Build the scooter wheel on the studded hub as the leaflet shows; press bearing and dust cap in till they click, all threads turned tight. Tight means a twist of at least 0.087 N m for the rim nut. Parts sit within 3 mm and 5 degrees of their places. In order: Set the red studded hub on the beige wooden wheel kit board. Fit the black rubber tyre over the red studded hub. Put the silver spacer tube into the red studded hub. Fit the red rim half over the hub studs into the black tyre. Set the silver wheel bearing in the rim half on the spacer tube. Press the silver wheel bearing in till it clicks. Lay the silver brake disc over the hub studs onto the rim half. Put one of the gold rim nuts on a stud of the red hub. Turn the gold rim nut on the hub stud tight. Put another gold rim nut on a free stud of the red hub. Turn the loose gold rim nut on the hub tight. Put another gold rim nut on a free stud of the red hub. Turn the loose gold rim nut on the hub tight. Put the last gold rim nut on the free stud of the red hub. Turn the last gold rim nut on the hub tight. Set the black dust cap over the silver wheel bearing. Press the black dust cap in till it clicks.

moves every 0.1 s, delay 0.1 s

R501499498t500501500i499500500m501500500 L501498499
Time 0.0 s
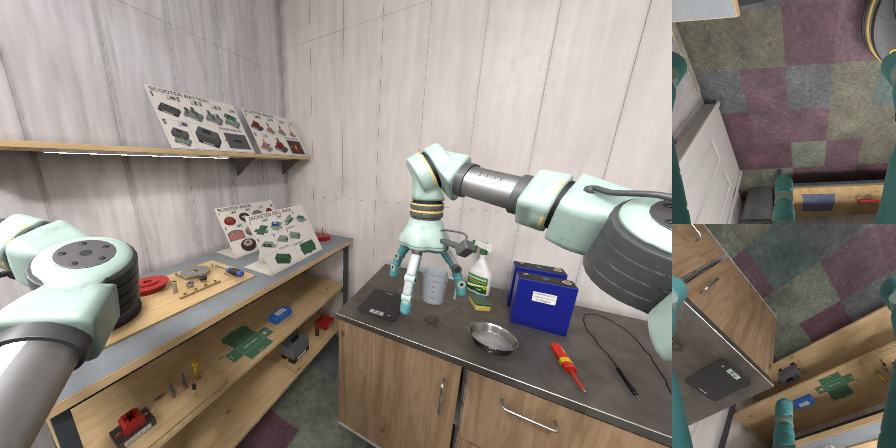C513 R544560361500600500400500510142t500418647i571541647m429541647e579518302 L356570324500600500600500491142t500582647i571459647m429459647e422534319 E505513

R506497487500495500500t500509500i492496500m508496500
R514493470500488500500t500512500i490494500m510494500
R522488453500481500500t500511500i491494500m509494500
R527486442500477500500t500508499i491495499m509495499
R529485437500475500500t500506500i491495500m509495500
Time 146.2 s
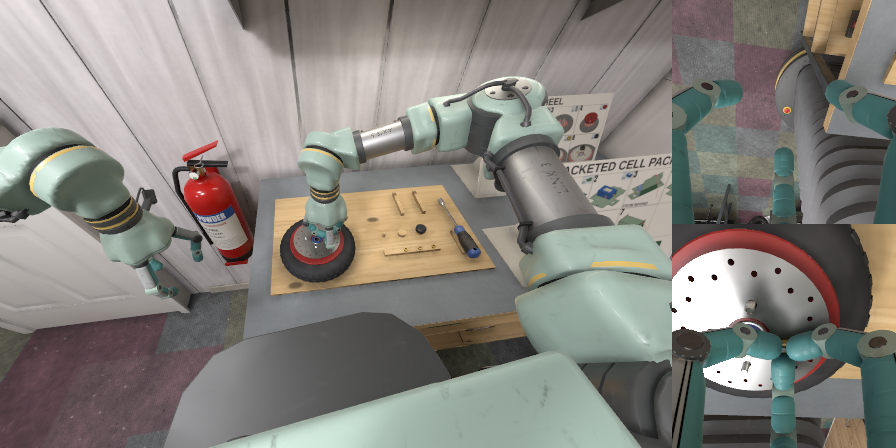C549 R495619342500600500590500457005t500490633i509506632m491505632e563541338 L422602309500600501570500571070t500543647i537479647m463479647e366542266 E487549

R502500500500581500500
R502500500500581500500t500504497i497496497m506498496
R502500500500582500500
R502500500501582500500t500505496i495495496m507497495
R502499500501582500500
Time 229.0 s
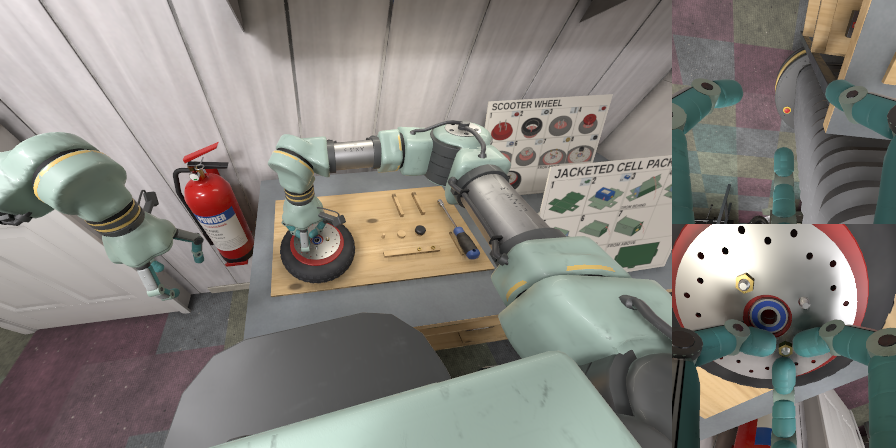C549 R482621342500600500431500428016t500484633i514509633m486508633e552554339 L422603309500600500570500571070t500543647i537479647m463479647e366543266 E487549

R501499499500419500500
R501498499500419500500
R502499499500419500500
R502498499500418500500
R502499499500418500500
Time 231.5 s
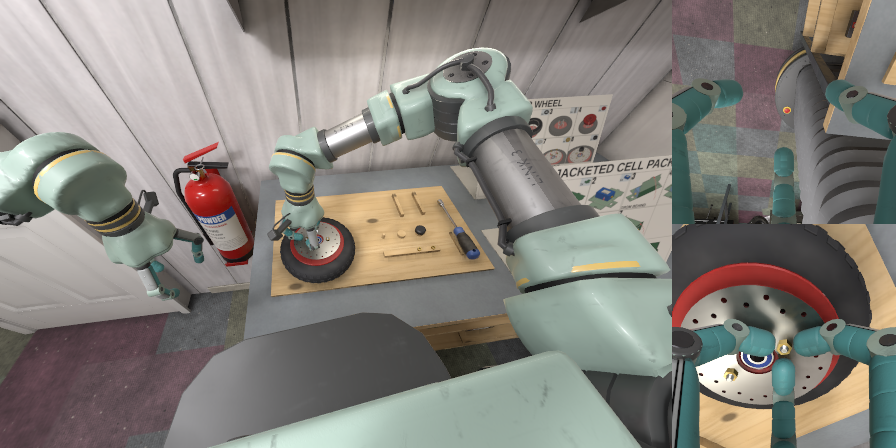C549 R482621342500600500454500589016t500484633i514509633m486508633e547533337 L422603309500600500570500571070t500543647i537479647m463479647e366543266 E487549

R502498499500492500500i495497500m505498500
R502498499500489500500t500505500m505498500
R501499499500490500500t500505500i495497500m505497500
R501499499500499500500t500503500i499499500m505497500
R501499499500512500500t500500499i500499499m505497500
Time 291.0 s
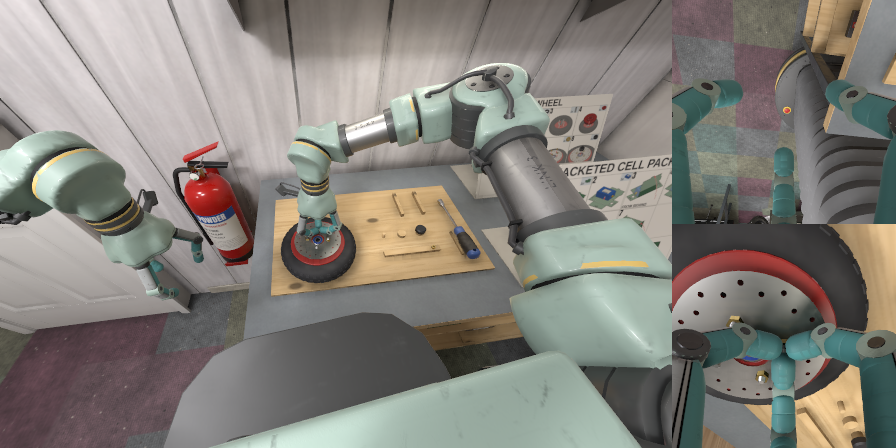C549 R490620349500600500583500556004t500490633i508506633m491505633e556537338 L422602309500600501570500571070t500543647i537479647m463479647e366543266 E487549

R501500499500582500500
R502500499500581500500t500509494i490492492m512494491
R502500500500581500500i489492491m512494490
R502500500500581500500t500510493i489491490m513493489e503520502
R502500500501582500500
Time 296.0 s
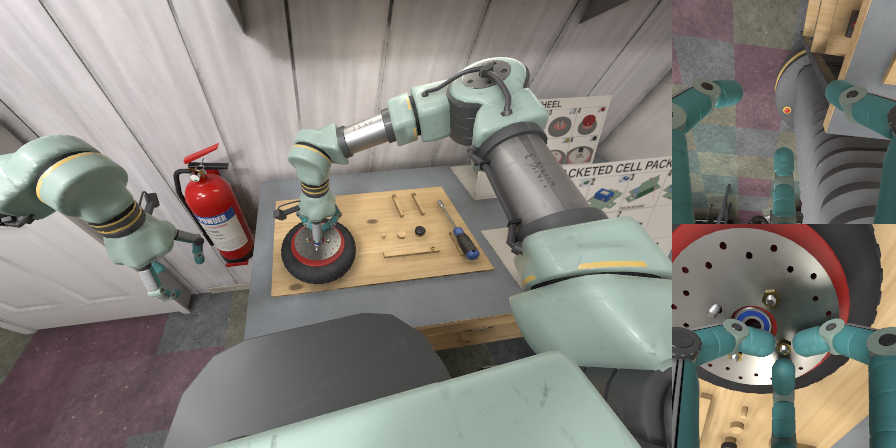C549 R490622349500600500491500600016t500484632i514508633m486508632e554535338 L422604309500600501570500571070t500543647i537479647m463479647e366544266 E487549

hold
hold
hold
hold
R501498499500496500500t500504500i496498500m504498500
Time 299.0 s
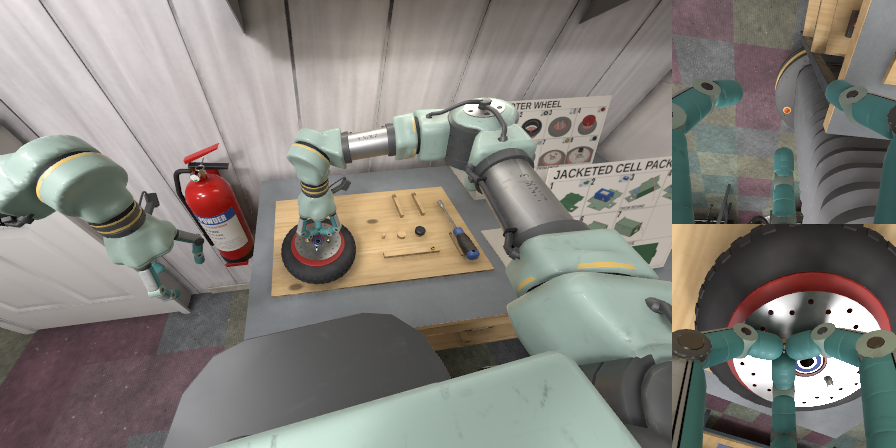C549 R490622349500600500507500400004t500490633i509506633m491505633e558549339 L422604309500600501570500571070t500543647i537479647m463479647e366544266 E487549

R502499499500582501500
R502499499500582500500
R501499499500582500500
R501499499500578500500i487491489m514493488
R501499499500558501500
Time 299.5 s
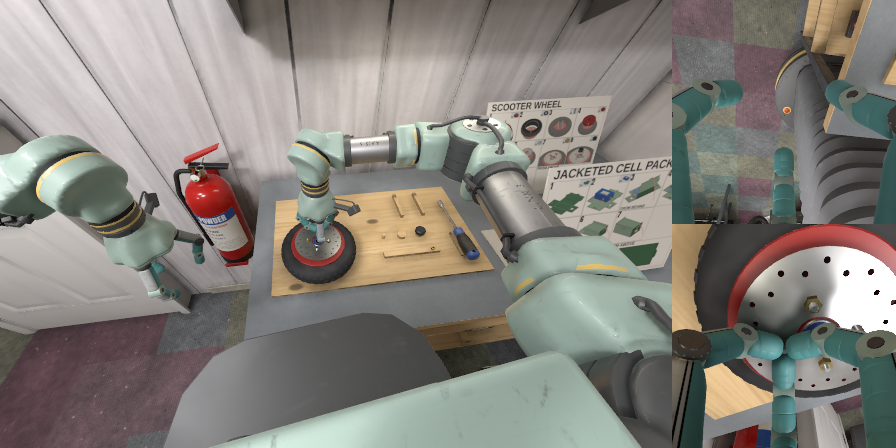C549 R490622349500600500417500444004t500490633i509506633m491505633e559555339 L422604309500600501570500571070t500543647i537479647m463479647e366544266 E487549

R501499499500535501500
R501499499500516500500
Rt500507495i490493492m510495491
hold
hold
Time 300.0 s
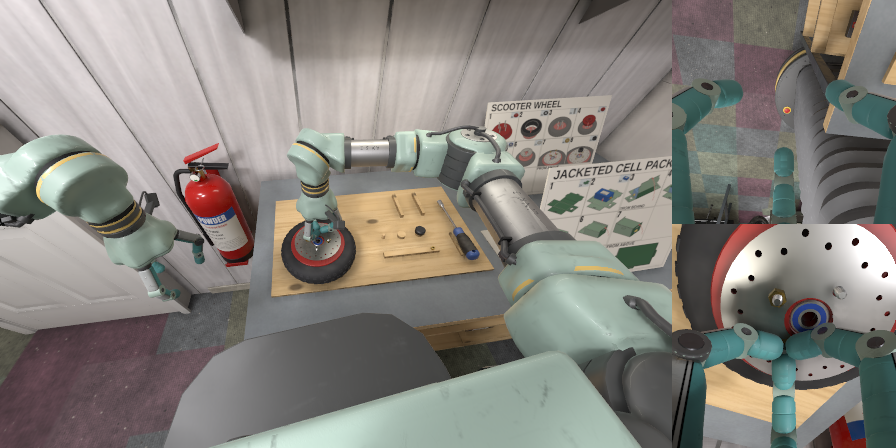C549 R490622349500600500400500492004t500490633i509506633m491505633e559559339 L422604309500600501570500571070t500543647i537479647m463479647e366544266 E487549

R502499499500505500500t500505497i493495495m508496494
R502499499500509500500t500502499i497498498m503499498
R502499499500505500500t500499500i501500500m499500500
R502499499500494500500t500498500i502501500m498501500
R501499499500473500500t500496500i503502500m497502500
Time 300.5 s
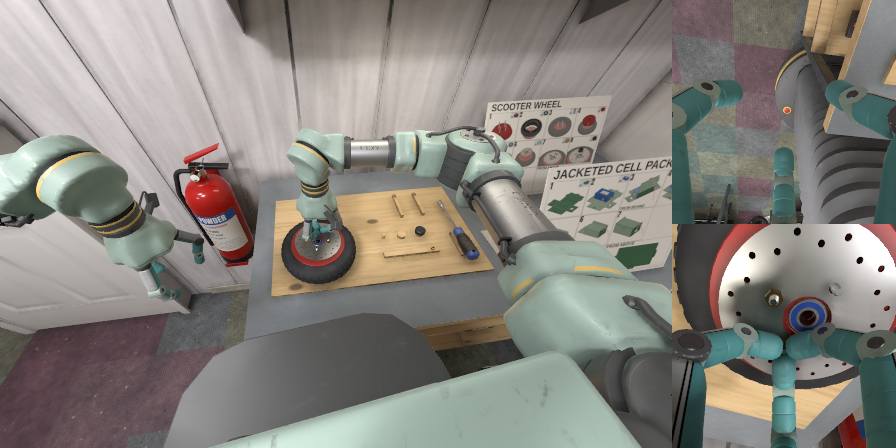C549 R490622349500600500400500498004t500490633i509506633m491505633e559559339 L422604309500600501570500571070t500543647i537479647m463479647e366544266 E487549

R501499499500453500500t500495500i504503500m496503500
R501498499500438501500t500496500i504502500m496502500
R501498499500431500500
R501498499500428500500
R501498499500427500500
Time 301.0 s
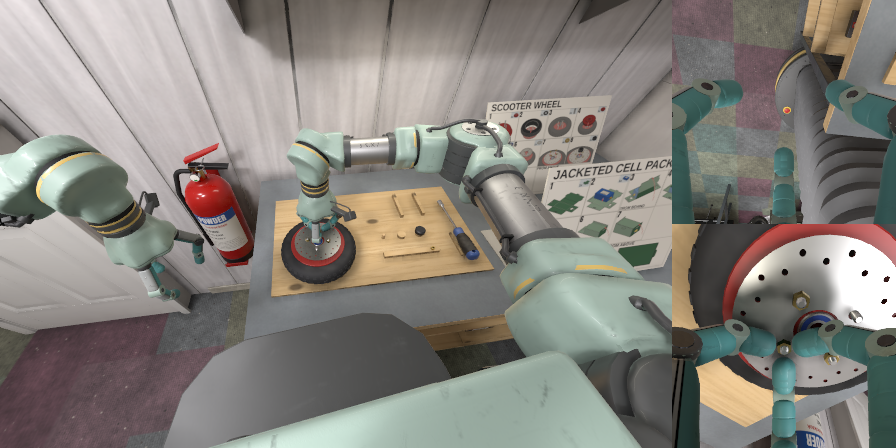C549 R490622349500600500415500447015t500484633i513508633m486508633e559556339 L422604309500600500570500571070t500543647i537479647m463479647e366544266 E487549

R501499499500427500500
R501499500500427500500
R501499499500427500500
R502499500500430500500i500499500
R502499499500448500500
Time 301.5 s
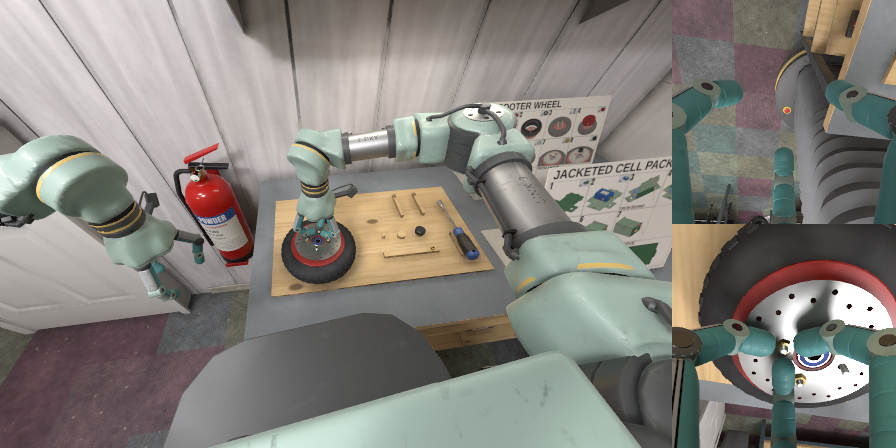C549 R490622349500600500502500400016t500484633i514508633m486508633e558548339 L422604309500600501570500571070t500543647i537479647m463479647e366544266 E487549

R502499499500468500500m501501500
hold
hold
hold
hold
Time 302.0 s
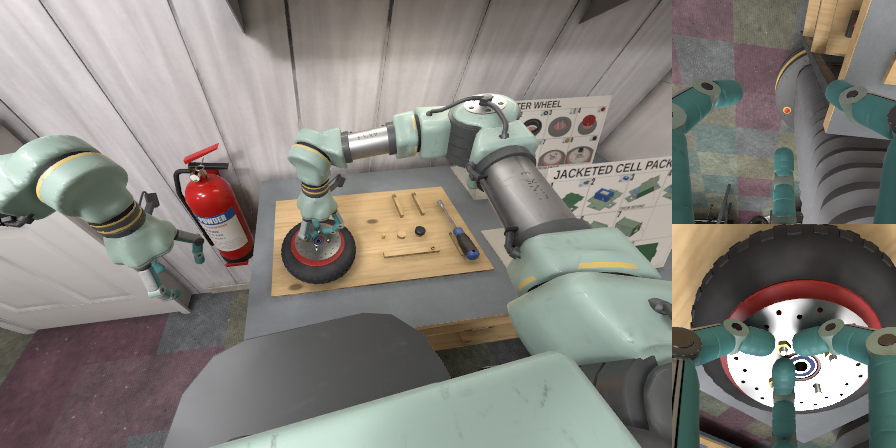C549 R490622349500600500538500408016t500484633i514508633m486508633e558547339 L422604309500600501570500571070t500543647i537479647m463479647e366544266 E487549

R501498499500496500500t500505500i496498500m504498500
R501498499500493500500i495497500m504497500
R501498499500490500500t500505500m504497500
R501499499500491500500t500505500i495497500m505497500
R501499499500499500500t500505500i495497500m505498500
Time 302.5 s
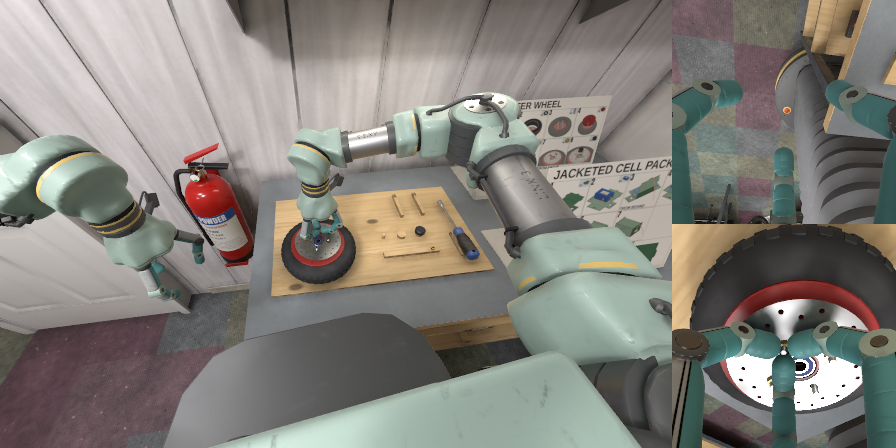C549 R490622349500600500545500411006t500489633i509505633m490505633e558546339 L422604309500600501570500571070t500543647i537479647m463479647e366544266 E487549

R501499499500511500500t500500499i497499499m501500499
R501500499500533500500t500508493i489494490m511494490
R501500499500553501500t500515487i481489480m520489480
R501499499500569501500t500518485i478487476m523487477
R501499499500576501500t500515488i481488481m520489481
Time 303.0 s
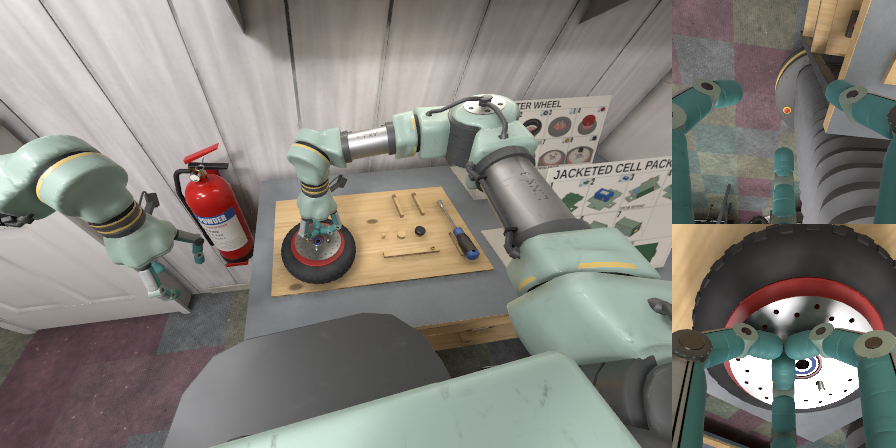C549 R490622349501600500524500403004t500490633i508505633m491505633e558547339 L422604309500600501570500571070t500543647i537479647m463479647e366544266 E487549

R501499499500579500500t500517486i479487478m522487478
R501499499500580500500t500515488i481488481m520489481
R501499499500580500500t500517486i479487478m522487478
R501499499500580500500t500519484i476486474m524486475
R501499499500580500500t500520482i474485471m525484472
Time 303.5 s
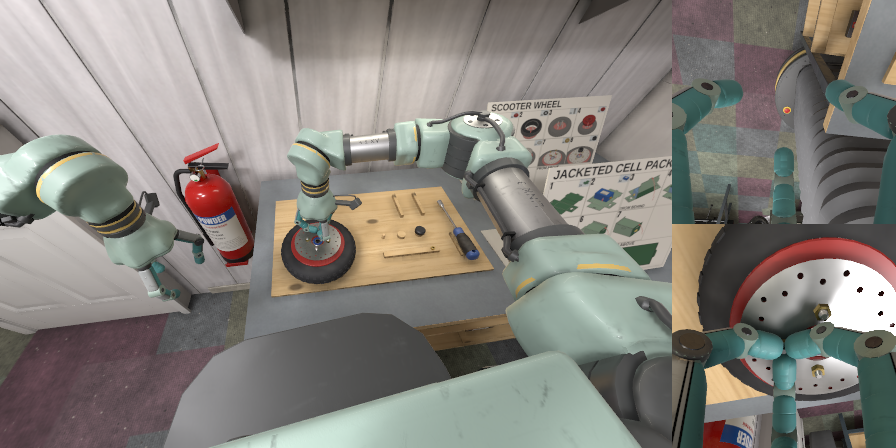C549 R490622349500600500425500434005t500490633i510504634m491506633e559555339 L422604309500600501570500571070t500543647i537479647m463479647e366544266 E487549

R501500499500577500500i472486470
R501500499500558500500
Rt500519483i472490472m521481474
R501499499501516500500t500520483i471491472m521480474
Rt500520482i470492470m521479472
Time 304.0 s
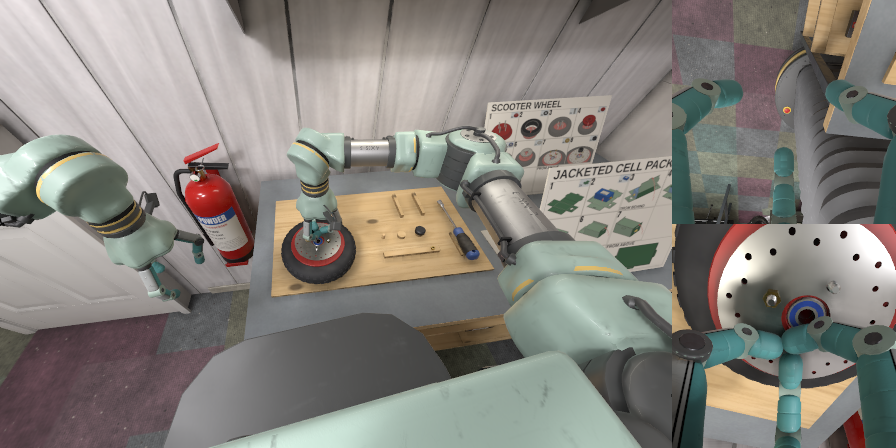C549 R490622349500600500400500504005t500490633i511501633m494509633e559560339 L422604309500600501570500571070t500543647i537479647m463479647e366544266 E487549

Rt500518483i472493473m519479475
Rt500520482i470492470m521478472
Ri470493470m520478472
Rt500516487i476491478m519484479
Rt500506496i490498494m506493494
Rt500499500i501500500m499500500
Rt500498500i502501500m498501500
Rt500496500i503502500m497502500
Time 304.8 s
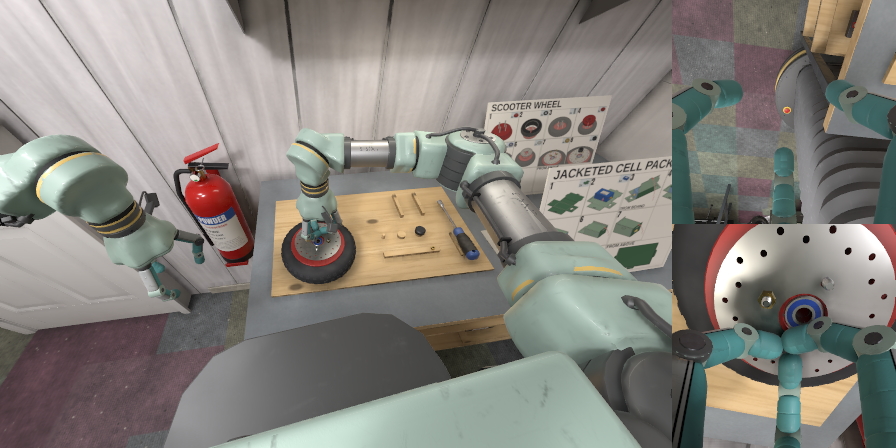C549 R490622349501600501400500509005t500490634i511501634m494509633e559560338 L422604309500600501570500571070t500543647i537479647m463479647e366544266 E487549

Rt500494500i505504500m494503500
Rt500493500i505506500m492502500
Rt500495499i503506499m494500499
hold
Rm498498500
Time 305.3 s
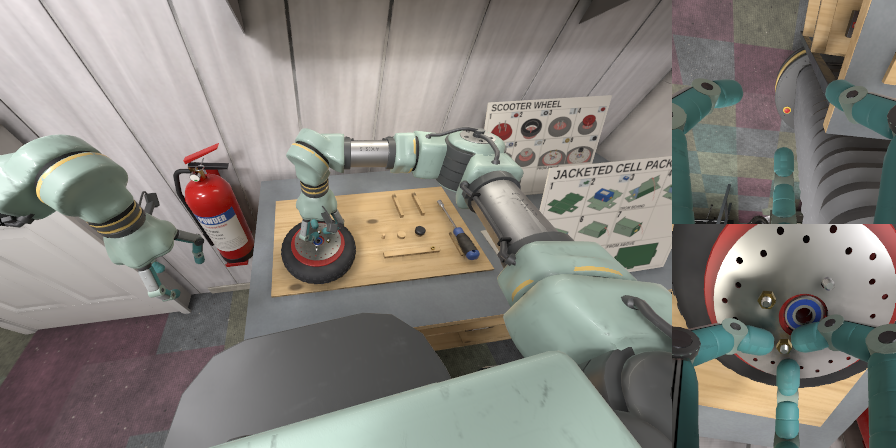C549 R490622349501600501400500509020t500482633i516507633m486511633e559560338 L422604309500600501570500571070t500543647i537479647m463479647e366544266 E487549

Ri500501500
hold
R501498499
R501491499
R501484499
R501477499
R501475499
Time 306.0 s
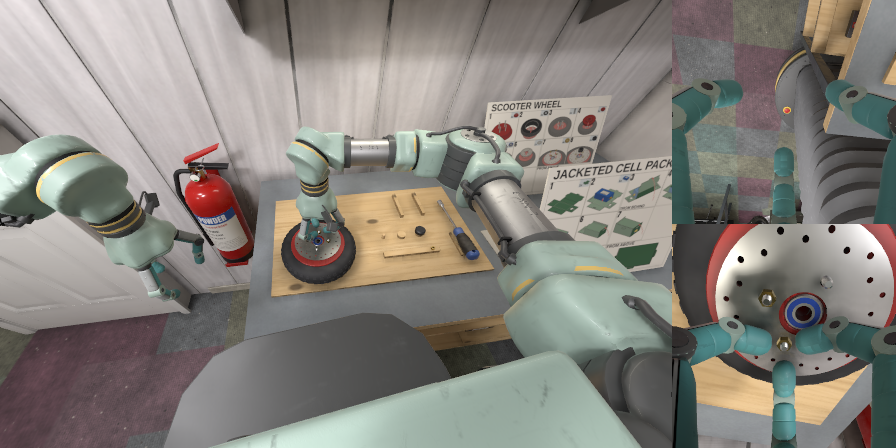C549 R490620349501600501400500509021t500481632i516509633m484509633e559559338 L422604309500600500570500571070t500543647i537479647m463479647e366544266 E487549

R501480499
R502487499
hold
hold
hold
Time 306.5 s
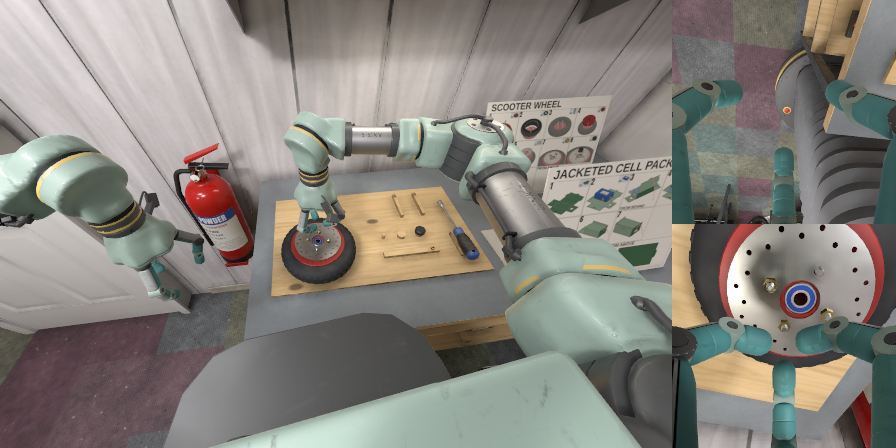C549 R490614349501600501400500509021t500481632i516509633m484509633e559555339 L422604309500600501570500571070t500543647i537479647m463479647e366544266 E487549

hold
R517495501500492501500
R534492504500484501500
R553492506500478500500
R564495507499475500500
R569497507499474500500
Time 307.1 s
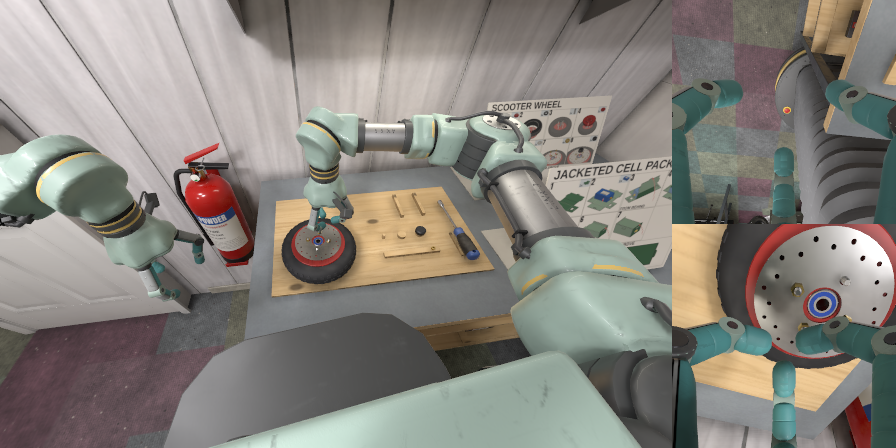C549 R499612350500600501400500495021t500481632i516509633m484509633e571552337 L422604309500600501570500571070t500543647i537479647m463479647e366544266 E487549

R571498507499473500500
R570499505500473500500
R570499502500473500500
R570499498500473500500
R571499495500473500500
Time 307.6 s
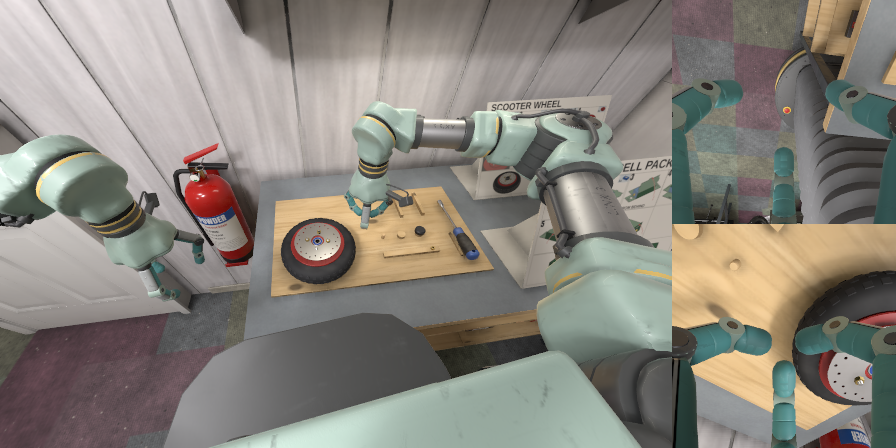C549 R522612353500600500407500464021t500481632i516509633m484509633e590550331 L422604309500600501570500571070t500543647i537479647m463479647e366544266 E487549

R571499491500472500500
R571499488500472500500
R571499485500473499500
R569500484500473499500
R563504484500473499500
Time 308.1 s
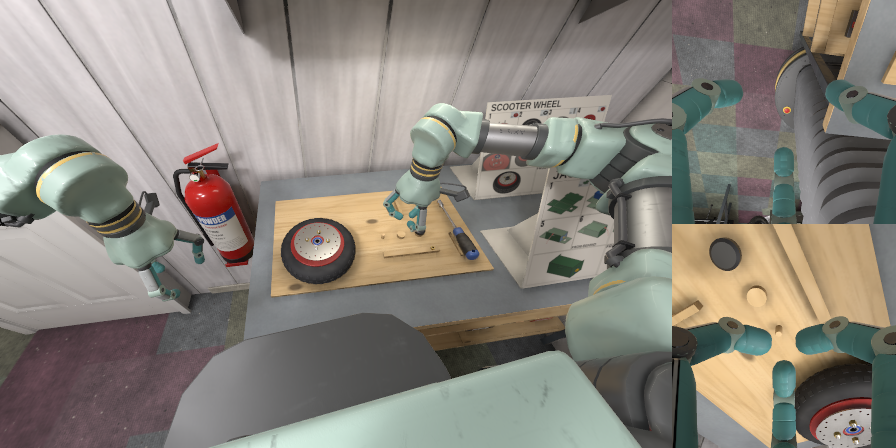C549 R549612350499600500425500434021t500481632i516509633m484509633e611548317 L422604309500600501570500571070t500543647i537479647m463479647e366544266 E487549

R553511485500473500500
R538523489500473500500
R522532493500474500500
R510529496500480500500
hold
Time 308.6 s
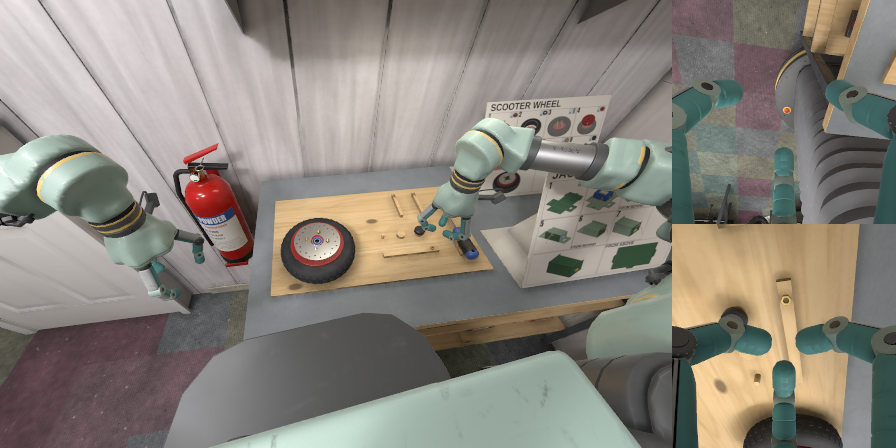C549 R567618346499600500452500412021t500481632i516509633m484509633e624549305 L422603309500600501570500571070t500543647i537479647m463479647e366544267 E487549

R501507498
hold
hold
hold
hold
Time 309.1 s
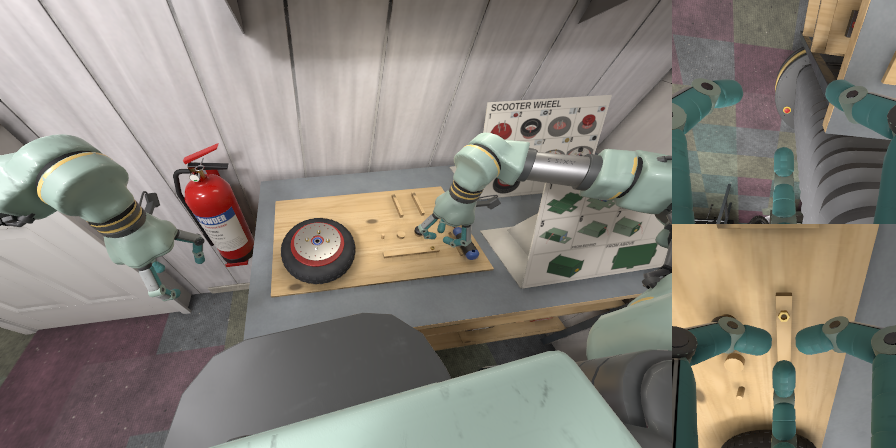C549 R569623345499600500461500408021t500481632i516509633m484509633e625551304 L422604309500600500570500571070t500543647i537479647m463479647e366544266 E487549

hold
R499499500
R498499500
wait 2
R499498499
hold
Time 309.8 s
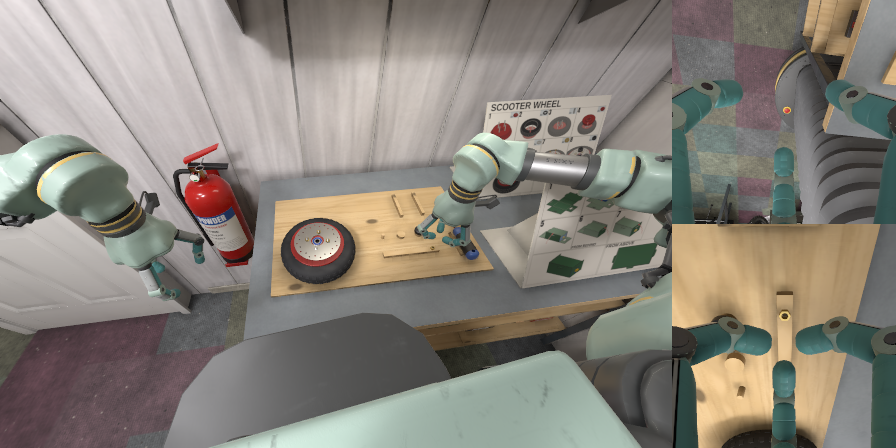C549 R568623345499600500461500408021t500481632i516509633m484509633e624551304 L422604309500600500570500571070t500543647i537479647m463479647e366544266 E487549

hold
R500509498e498509503
R500520498500500499500
R501530498
R501532499
R501528499
R500522499
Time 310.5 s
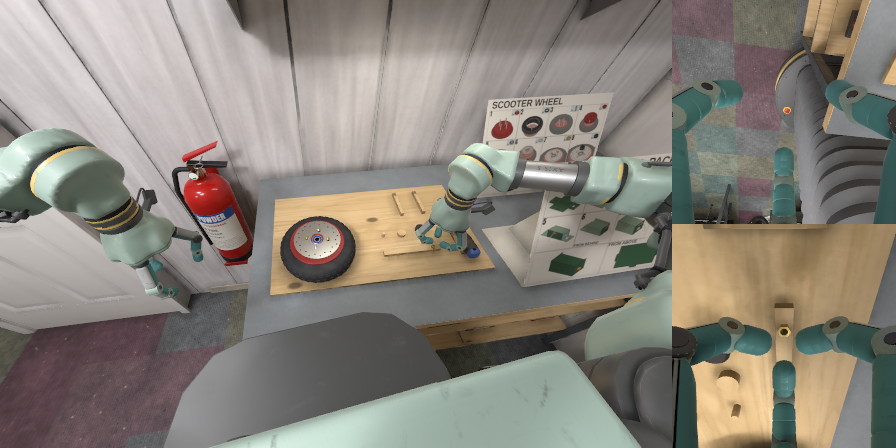C549 R568629345500600500461500408021t500481632i516509633m484509633e624553305 L422602309500600501570500571070t500543647i537479647m463479647e366543266 E487549

hold
R500506498
hold
hold
R500499499
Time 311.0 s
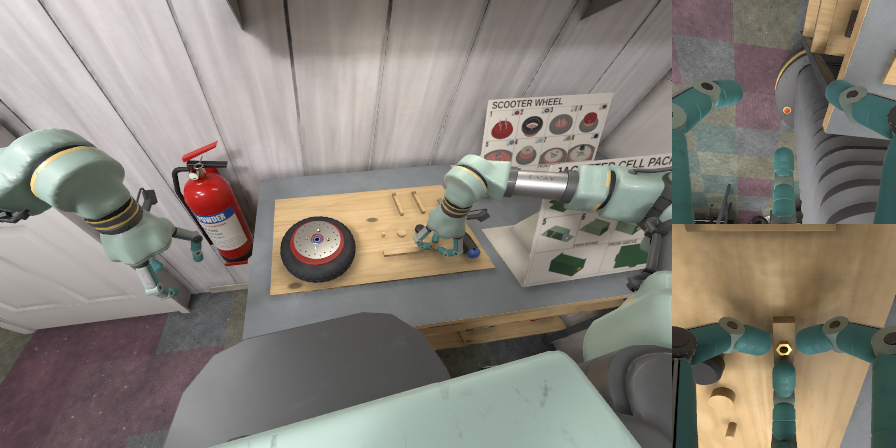C549 R568634345500600500461500408021t500481632i516509633m484509633e623556305 L422602309500600501570500571070t500543647i537479647m463479647e366543266 E487549

hold
Rt500504500i496499500m504498500
Rt500505500i495498500m505497500
Rt500505500
Rt500504500i495498500m505497500
Rt500504500i496498500m505497500
Rt500504500i496497500m505497500
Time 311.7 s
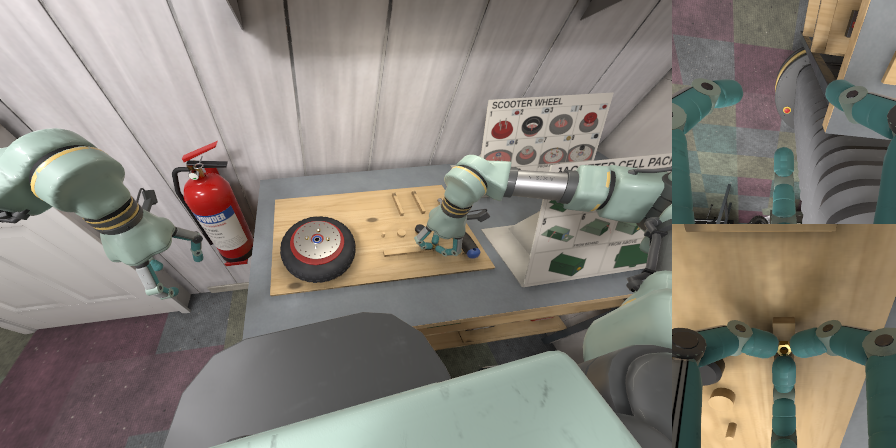C549 R568634345500600500461500408010t500487632i512507633m489506633e623556305 L422602309500600500570500571070t500543647i537479647m463479647e366543266 E487549

Rt500504500i496497500m505497499
Rt500501499i498498498m503498498
Rt500502497i495498495m505497495
hold
Ri495498496m504498496
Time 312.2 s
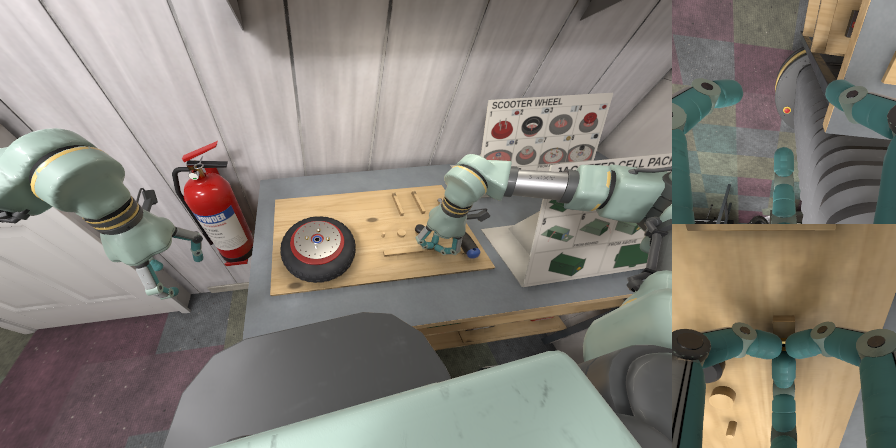C549 R568634345500600500461500408004t500489633i509505633m492504633e623556306 L422602309500600501570500571070t500543647i537479647m463479647e366543266 E487549

Ri495498497m504498497
hold
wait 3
R500494499
R500488499
R499475499
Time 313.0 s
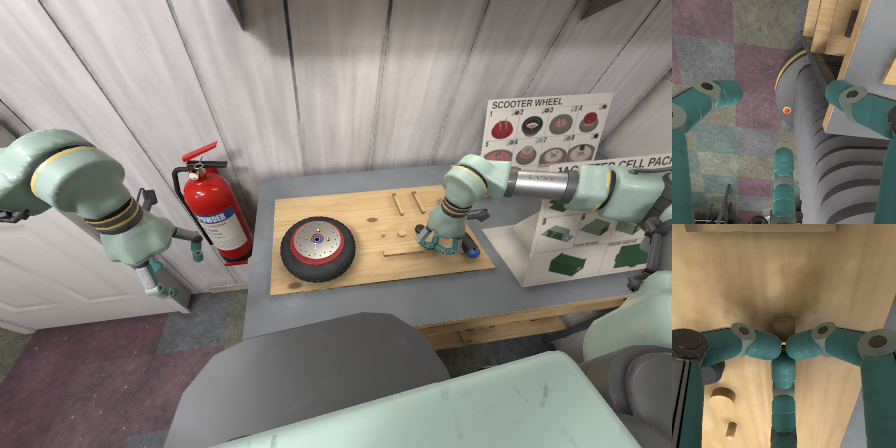C549 R568633345500600500461500408004t500489632i509505632m492504633e623555305 L422602309500600500570500571070t500543647i537479647m463479647e366543266 E487549

R499463499
R498451499
R496446499
R486450500
R476459501500496500500
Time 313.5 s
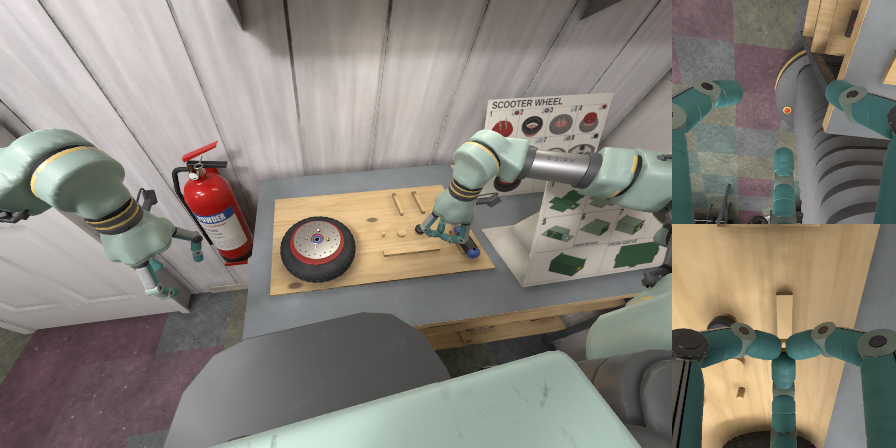C549 R568619345500600500461500408004t500489632i509505632m492504633e624551304 L422602309500600500570500571070t500543647i537479647m463479647e366543266 E487549

R477473501500477500500
R484484500500455500500e487486513
R493492500500436500500e492486507
R498497499500426500500
R500498498500422500500
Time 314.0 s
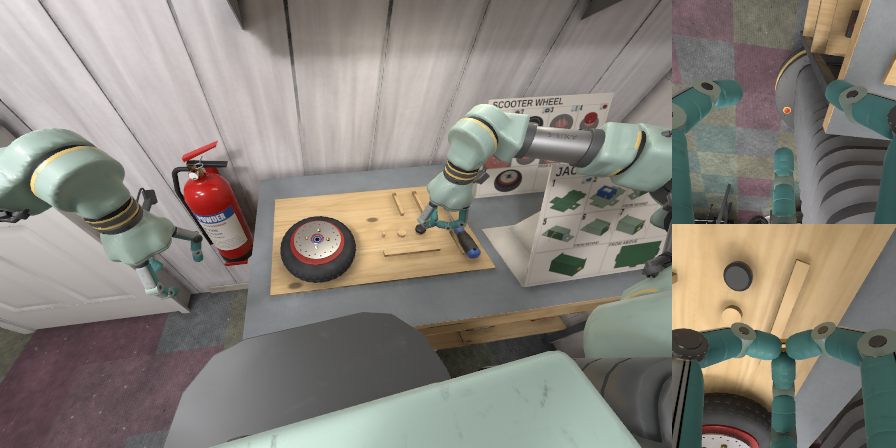C549 R562610346500600500513500401004t500489632i509505632m492504633e621544308 L422602309500600500570500571070t500543647i537479647m463479647e366542266 E487549

R496499499500424500500
R478499501500438500500
R456499504500455500500
R438499505500469500500
R428499504500477500500
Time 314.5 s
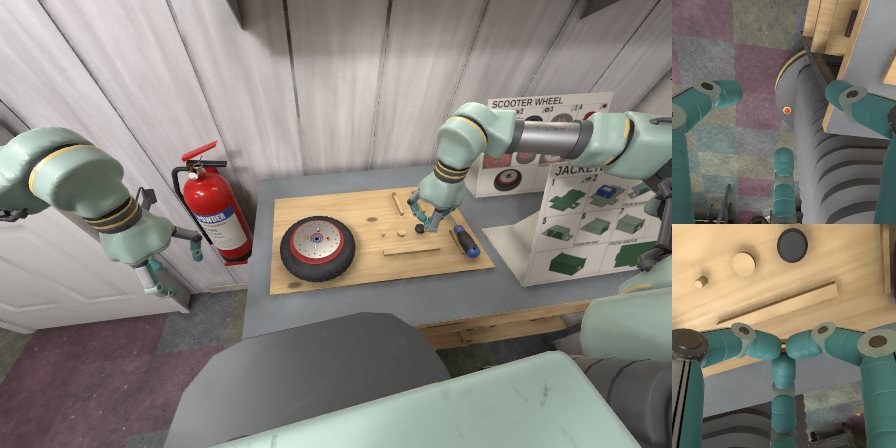C549 R555610347500600500576500435004t500489632i509505632m492504633e617542312 L422601309500600501570500571070t500543647i537479647m463479647e366542267 E487549

R424498501500480500500
R424499497500482500500
R425499492500482500500
R427499488500482501500
R428499483500482501500
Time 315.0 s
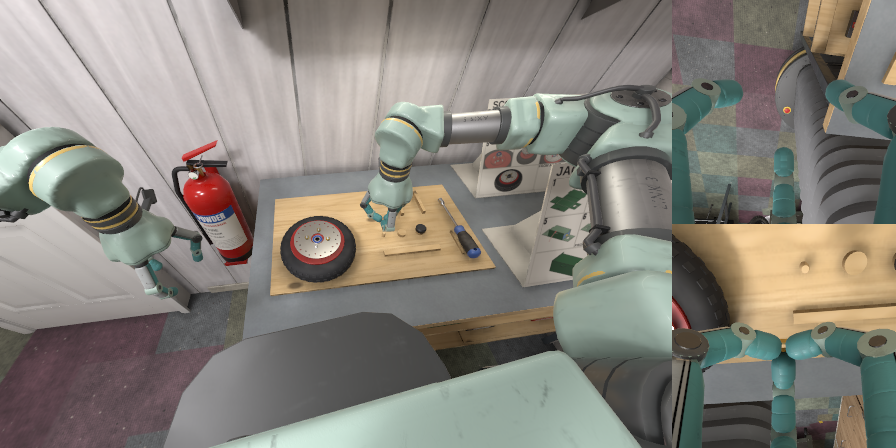C549 R527610347501600500590499457004t500489632i509505632m492504633e596540327 L422601309500600500570500571070t500543647i537479647m463479647e366542266 E487549

R428499479500482501500
R428499476500482501500
R430500475501482501500
R436505477500482501500
R446509479500482501500
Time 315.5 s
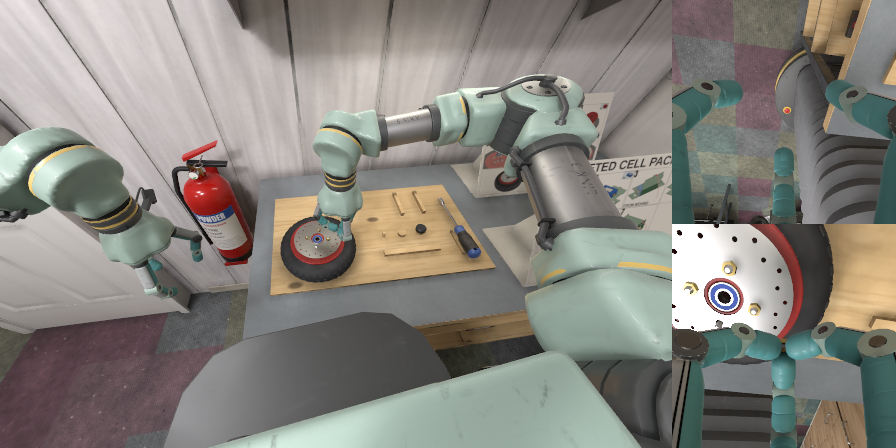C549 R498611339500600500598500481004t500489632i509505632m492504633e567540337 L422601309500600500570500571070t500543647i537479647m463479647e366542266 E487549

R464509486500487500500
R480506491
hold
hold
R501499499500499501500
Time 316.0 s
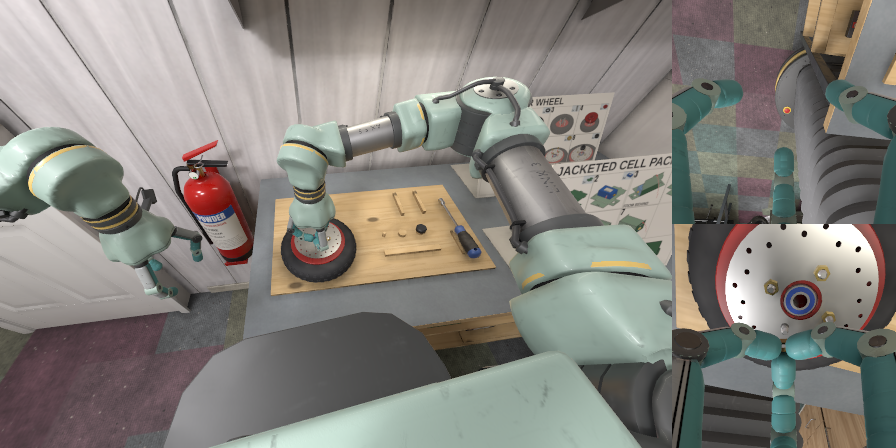C549 R489613335501600500600499493004t500489632i509505632m492504633e558541338 L422601309500600501570500571070t500543647i537479647m463479647e367542266 E487549

hold
hold
hold
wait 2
R503499499
hold
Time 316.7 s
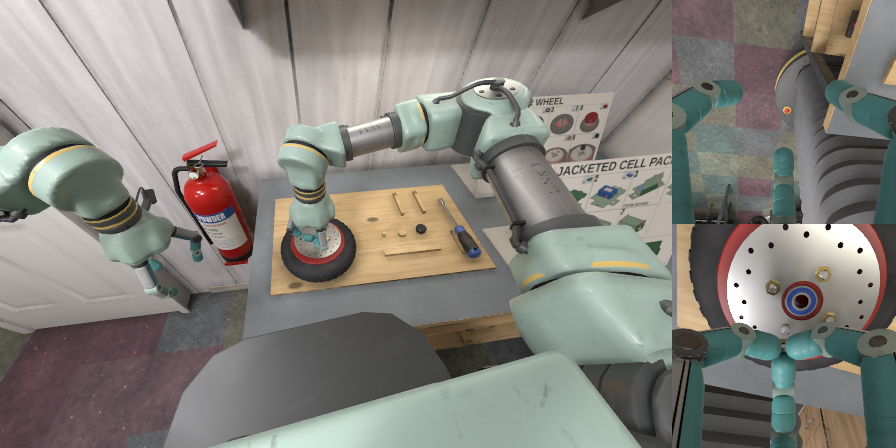C549 R489613335500600500600500493004t500489632i509505632m492504633e558541338 L422601309500600501570500571070t500543647i537479647m463479647e366542266 E487549

R503499499
hold
R502499499
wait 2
R501503499
R501506499
R501511500
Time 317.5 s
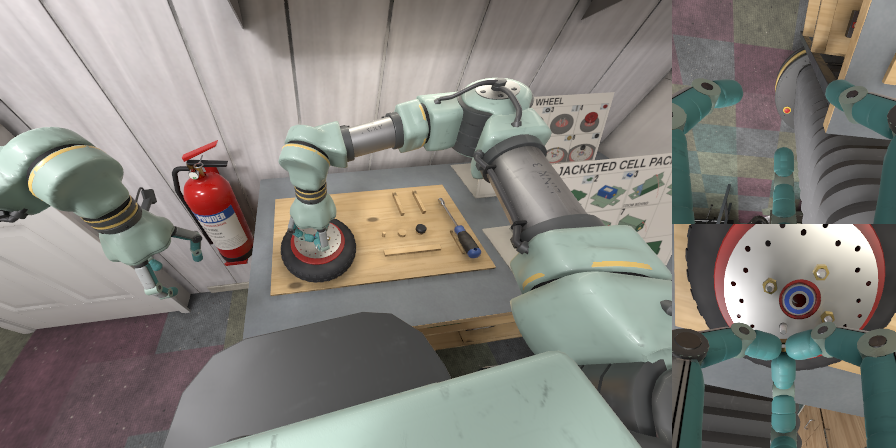C549 R489613335500600500600500493004t500489632i509505632m492504633e558541338 L422601309500600501570500571070t500543647i537479647m463479647e366542266 E487549

R501514500
R501513499
R502511499501500500500
R502507499
hold
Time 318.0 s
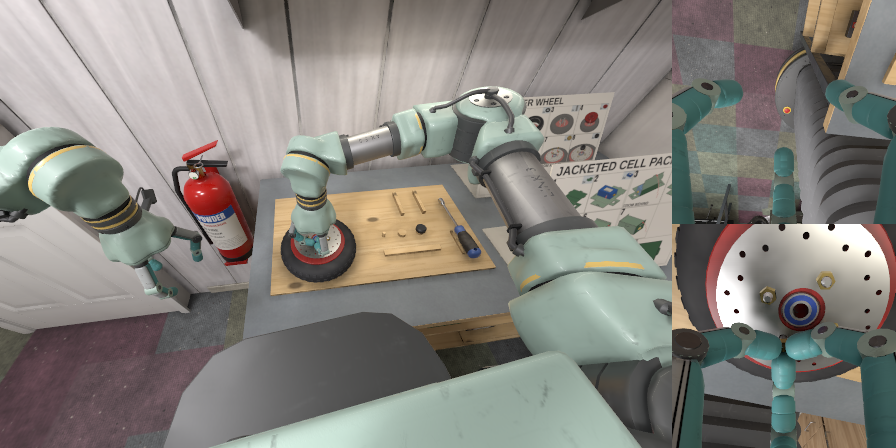C549 R489618335500600500600500493004t500489632i509505632m492504632e558544339 L422601309500600501570500571070t500543647i537479647m463479647e366542266 E487549

hold
hold
R501501500499508500500t500504498i495498497m505497497
R501501500499518500500t500505497i494497496m507497496
R501501500499536500500
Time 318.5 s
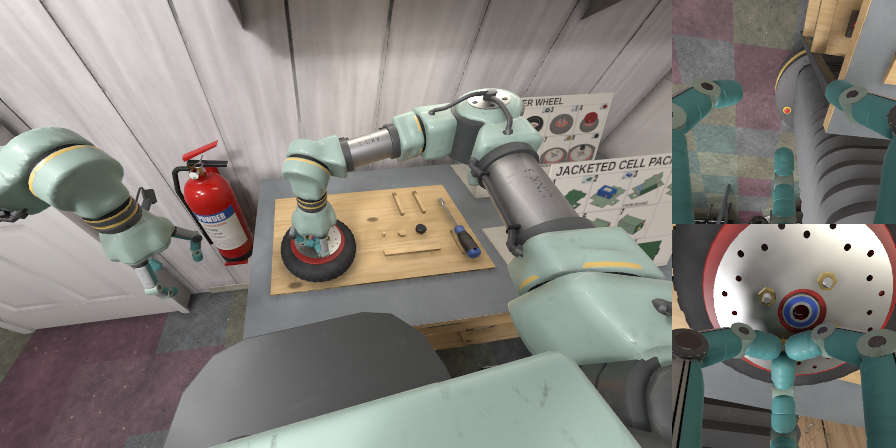C549 R489619336500600501600500492004t500489632i509505632m491504632e558545339 L422601309500600501570500571070t500543647i537479647m463479647e366542266 E487549

R501501500500553500500i493497496
R502501500500566500500
R502501500500572500500m507496495
R502501500500575500500
R502501500500576500500
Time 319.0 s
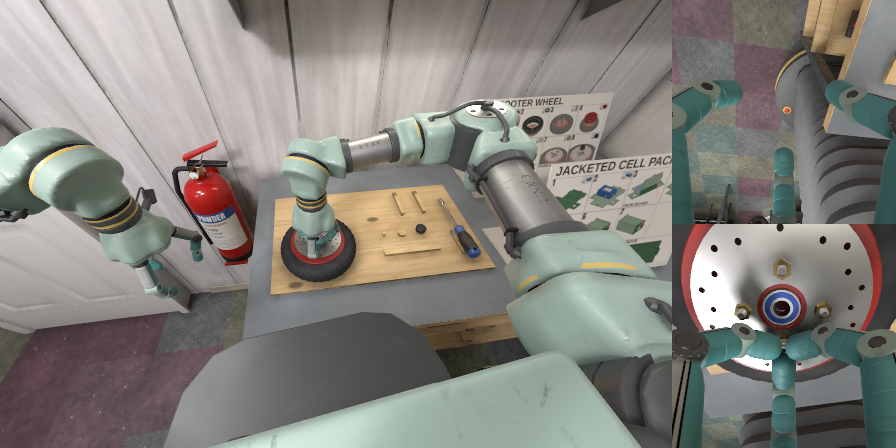C549 R489619336500600500577500436004t500489632i509505632m491505633e558549339 L422601309500600501570500571070t500543647i537479647m463479647e366542267 E487549

R502501500500576500500
R502501500500576500500
R502501500500576500500
R502501500500576500500
R502501500500577500500
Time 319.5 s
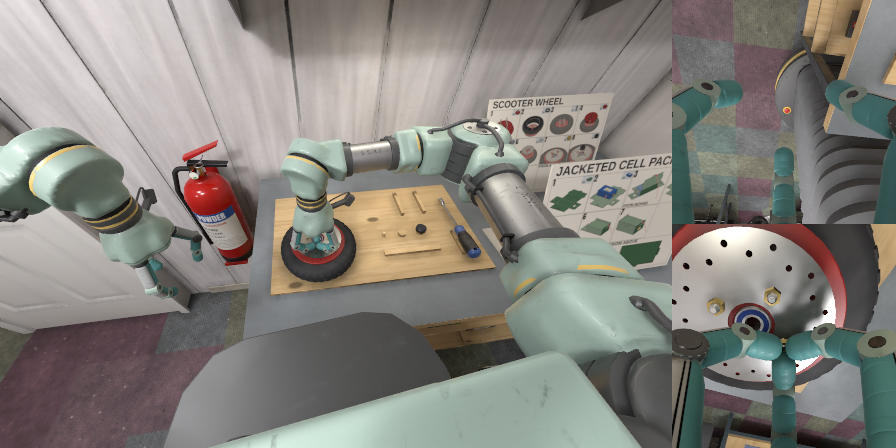C549 R489619336500600500491500400004t500489632i509505632m491505632e559557339 L422601309500600501570500571070t500543647i537479647m463479647e366542267 E487549

R502501500500577500500
R502501499500577500500
R503501499500573500500
R503501499500555500500
hold
